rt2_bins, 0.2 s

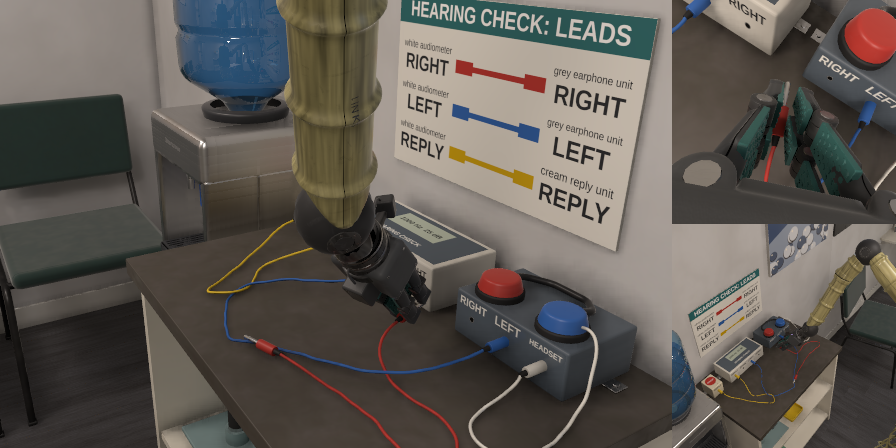R 824 -363 81, 68 -4 -73, -8 -100 -2, 13. Camera 113 -747 516, 76 53 -38, 58 -81 1

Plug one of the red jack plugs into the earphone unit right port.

0 137 109 120 128 128 90 255
